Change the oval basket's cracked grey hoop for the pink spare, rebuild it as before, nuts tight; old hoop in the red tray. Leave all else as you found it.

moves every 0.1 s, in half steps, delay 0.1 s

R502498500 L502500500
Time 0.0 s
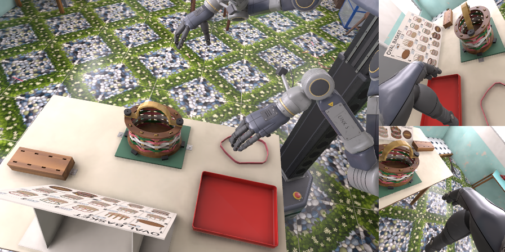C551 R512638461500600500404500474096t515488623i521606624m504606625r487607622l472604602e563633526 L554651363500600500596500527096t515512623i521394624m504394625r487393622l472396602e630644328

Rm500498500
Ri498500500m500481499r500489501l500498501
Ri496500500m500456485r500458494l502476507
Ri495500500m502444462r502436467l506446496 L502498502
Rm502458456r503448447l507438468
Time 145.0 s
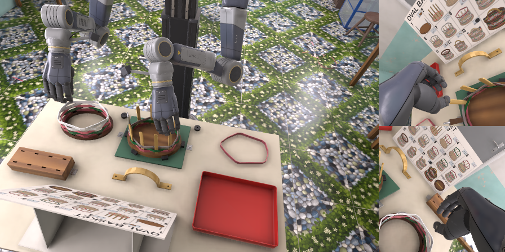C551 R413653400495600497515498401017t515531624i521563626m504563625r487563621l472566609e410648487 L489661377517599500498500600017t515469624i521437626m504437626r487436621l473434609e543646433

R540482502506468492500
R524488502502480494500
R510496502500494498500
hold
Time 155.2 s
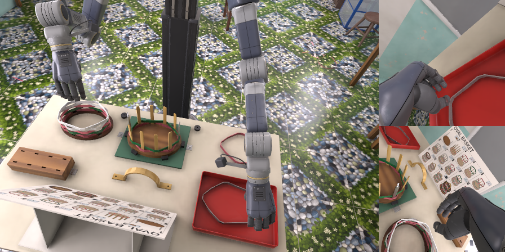C551 R420650400500600500533500406017t515531624i521563626m504563625r487563621l472566609e405646485 L557687316516599493504507600017t515469624i521437626m504437625r487437621l472435610e563637423

L510482528
L514492540502498498500
L522500562
L530506582504498500500
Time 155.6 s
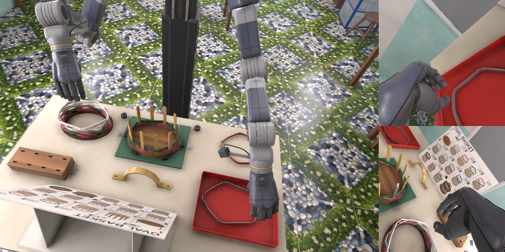C551 R420650400500600500533500406017t515531624i521563626m504563625r487563621l472566609e405646485 L560685325516598494503506600017t515469624i521437626m504437625r487437621l472434610e565642432

L534512594504498500500
L536512596504498500500
L536512598504498498500
R500500502 L536510598504496498500
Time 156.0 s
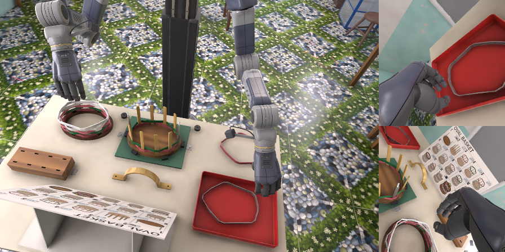C551 R420650400500600500533500406017t515531624i521563626m504563625r487563621l472566609e405646485 L568687346517599496502503600017t515469624i521437626m504437625r487437621l472434610e561650450

L536512598
L536512596504498500500
L532510586506498500500
L526508570
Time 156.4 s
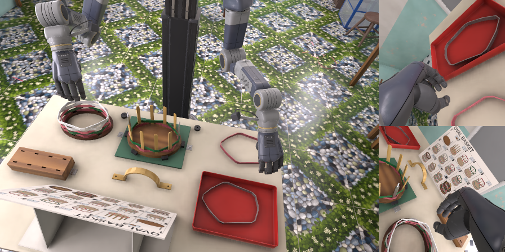C551 R420650401500600500533500406017t515531624i521563626m504563625r487563621l472566609e405646485 L575690366517599499499501600017t515469624i521437626m504437625r487437621l472434610e550654466

L516506540502498498500
L506502514
hold
hold
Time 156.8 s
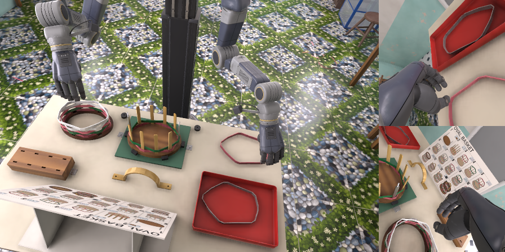C551 R420650400500600500533500406017t515531624i521563626m504563625r487563621l472566609e405646485 L577690371518598500499500600017t515469624i521437626m504437625r487437621l472434610e546655469

hold
hold
L500518504
L502538506500500502500
L502538506
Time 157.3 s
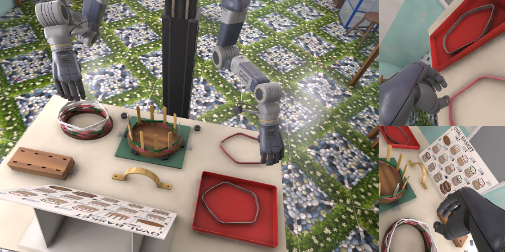C551 R420650400500600500533500406017t515531624i521563626m504563625r487563621l472566609e405646485 L577692371518598500499500600017t515469624i521437626m504437625r487437621l472434610e546655469

L500528504
L500522502
L500518502
L500512502
